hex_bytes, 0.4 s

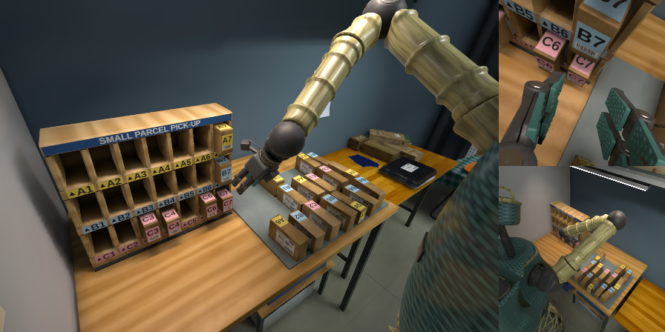R 6 431 624, -41 82 40, 69 -1 73, 49. Base. Camera 649, 2 51 86, 100 -4 0

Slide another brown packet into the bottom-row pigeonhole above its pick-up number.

74FAD0830AED6EE3437CD800800803
